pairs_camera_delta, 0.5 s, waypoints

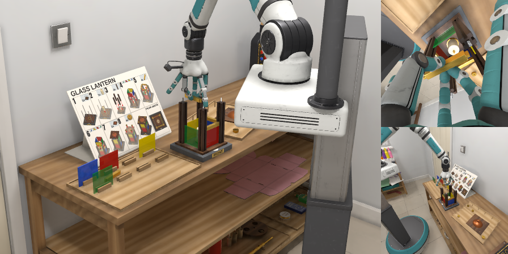R 11 -115 2187, -1 92 39, 69 -27 67, 7, tips 0 -11 145, 99 -32 140, 7 10 145, -6 9 145, -89 -29 145. Base. Camera 988, 1 -92 -39

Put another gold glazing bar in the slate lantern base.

position x=-1 y=+28 z=+11 rotation rx=+0.4 ry=-1.7 rz=-2.4 grip=+7 thumb thumb_x=+0 thumb_y=+28 thumb_z=-23 index index_x=+0 index_y=+0 index_z=+0 middle middle_x=-9 middle_y=-22 middle_z=-16 ring ring_x=+8 ring_y=-25 ring_z=-18 little little_x=-1 little_y=+0 little_z=+1 | base forward=+0 left=+0 turn_left=+0.0
